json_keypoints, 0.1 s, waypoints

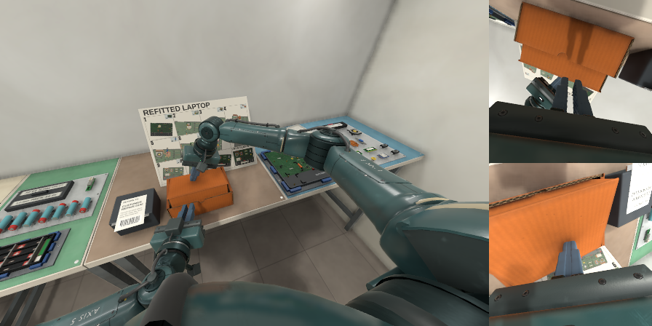R 558 0 110, 13 42 -90, -1 91 42, 0. L 428 29 110, 94 -25 -23, 23 97 -12, 10. Base. Head -20 40. Camera 109 -29 521, 72 -26 -64, -34 -94 0
{"right": {"points": [542.5, -49.7, 217.5, 558.3, -8.8, 105.3, 558.1, 9.4, 113.7]}, "left": {"points": [315.3, 59.9, 137.4, 431.6, 44.0, 108.5, 424.6, 14.8, 112.0]}, "base": [0.0, 0.0, 0.000], "head": [-0.350, 0.699]}

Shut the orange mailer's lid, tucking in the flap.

{"right": {"points": [539.5, -49.7, 202.1, 554.9, -9.0, 89.8, 554.7, 9.2, 98.1]}, "left": {"points": [307.8, 82.6, 130.0, 426.4, 75.1, 101.9, 418.4, 32.4, 117.0]}, "base": [-0.5, -0.2, 0.000], "head": [-0.364, 0.697]}
